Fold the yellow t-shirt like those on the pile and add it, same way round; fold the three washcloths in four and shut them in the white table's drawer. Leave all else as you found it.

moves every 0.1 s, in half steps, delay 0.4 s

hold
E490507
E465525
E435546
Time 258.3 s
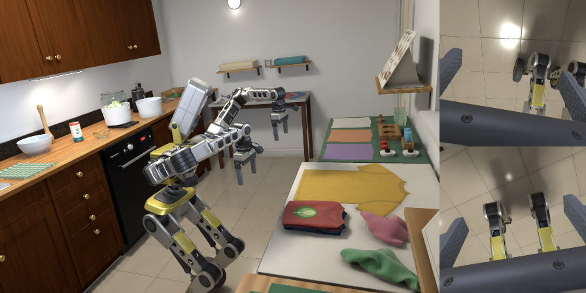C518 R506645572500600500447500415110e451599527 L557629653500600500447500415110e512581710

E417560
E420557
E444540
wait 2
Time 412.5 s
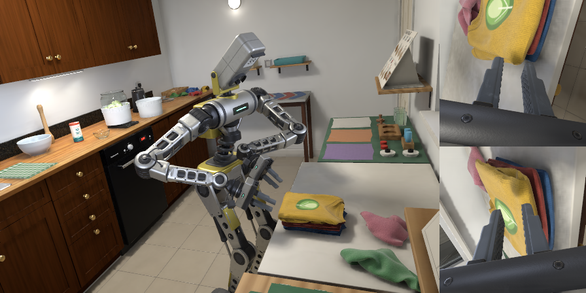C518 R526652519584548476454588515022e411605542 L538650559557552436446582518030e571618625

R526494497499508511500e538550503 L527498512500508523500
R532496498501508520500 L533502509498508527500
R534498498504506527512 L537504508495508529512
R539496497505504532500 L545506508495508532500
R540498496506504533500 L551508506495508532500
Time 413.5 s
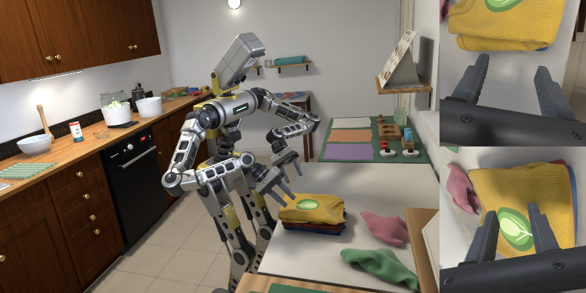C518 R542649518559574468429567523034e436624536 L556649564519568429418550526053e594615653

R519498495507504531512 L532510492494506528500
R513502497507502525500e555480492 L527512492495504522500
R510506497508500519500e540474486 L521514491497502515500
R507508497508500517500e532470485 L515516490497502512500
R507510497508500517510e528472487 L512520490497502512500
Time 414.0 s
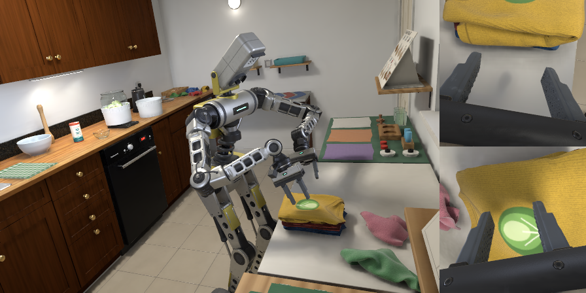C518 R551649516532590471413540529058e464625531 L568652564492567426408524531070e601610670

R507512497507500515500e529480495 L511518491498500510500
R506514498506500513500 L511518491499500508500
R503514497506500513500 L508518491499500508500
R503514497506500513500 L507516489496500508500
R503514500504500512500 L505514491498500507500
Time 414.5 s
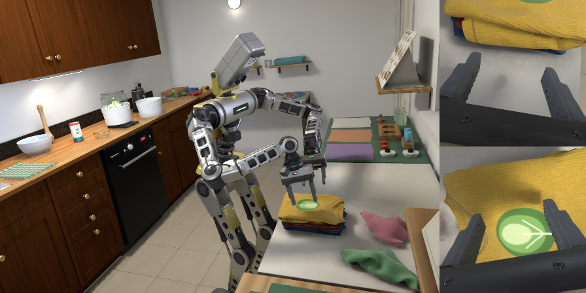C518 R554651516514597478407521532068e476618528 L573657561482562424406511532070e602608671

R503512500503500510510e516490500 L504514492499500506500
R502510499503500507500 L502512490499502506500
R502510499503500507500 L501512492498502507500
R500510500503500507500 L504512492498500507500
R500510500503500507500 L502512493
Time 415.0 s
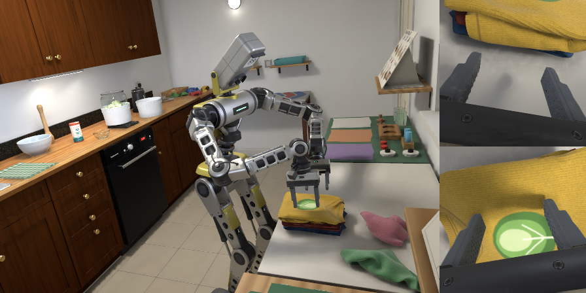C518 R555655515502599483406508532069e483616529 L575661558477560423405505532070e602608669

hold
R500502500501500502503
L500500500
hold
R500500500500500500497
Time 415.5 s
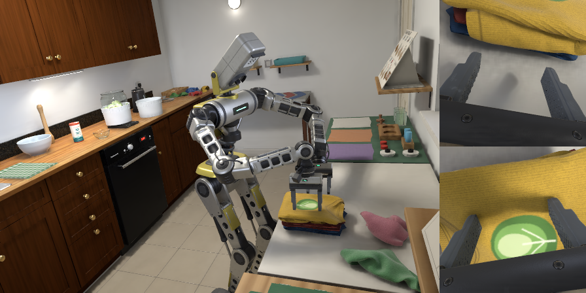C518 R555658515495599487405500533078e486615529 L575664556474558423405500532070e601609666

hold
hold
hold
hold
R500502500
